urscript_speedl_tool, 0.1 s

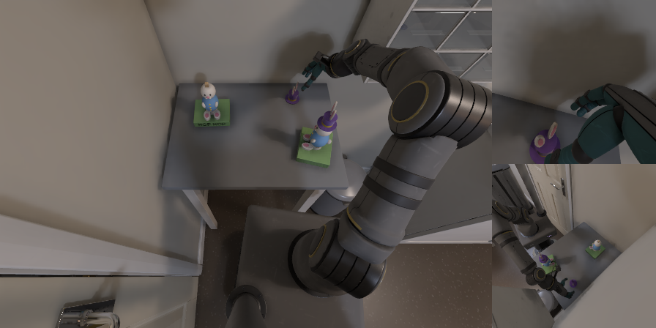R 196 549 581, -50 87 0, 21 13 97, 66, tips 13 0 105, 18 78 105, 4 78 106. Base. Camera 635, 0 90 44, 100 0 0

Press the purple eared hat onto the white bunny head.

speedl(in_tool([0.000, 0.000, 0.000, 0.00, 0.00, 0.00]), a=5)
rq_move(46)
set_thumb([0.000, 0.000, 0.000])
set_index([0.000, 0.000, 0.000])
set_middle([0.000, 0.000, 0.000])
set_base([0.000, 0.000, 0.00])
